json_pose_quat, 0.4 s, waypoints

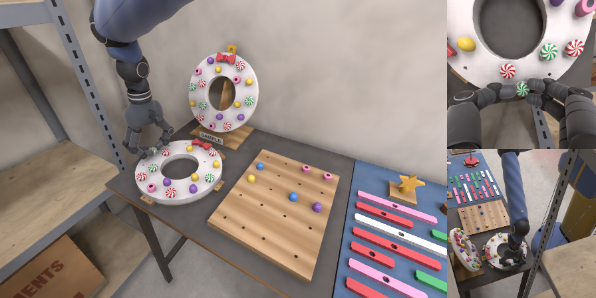R 746 301 833, -1 2 -100, -94 34 2, 16, tips 0 -20 158, 15 18 160, -15 18 160. Base. Camera 366 -138 1263, 70 34 -62, 43 -90 -1
{"arm": {"position": [0.746, 0.301, 0.833], "rotation": [0.001, 0.576, -0.817, -0.010], "gripper": 0.016, "thumb": [0.000, -0.020, 0.158], "index": [0.015, 0.018, 0.160], "middle": [-0.015, 0.018, 0.160]}, "base": [0.000, 0.000, 0.000]}

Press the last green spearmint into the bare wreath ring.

{"arm": {"position": [0.746, 0.302, 0.825], "rotation": [0.000, 0.576, -0.817, -0.010], "gripper": 0.001, "thumb": [0.000, -0.012, 0.155], "index": [0.015, 0.010, 0.156], "middle": [-0.015, 0.010, 0.156]}}
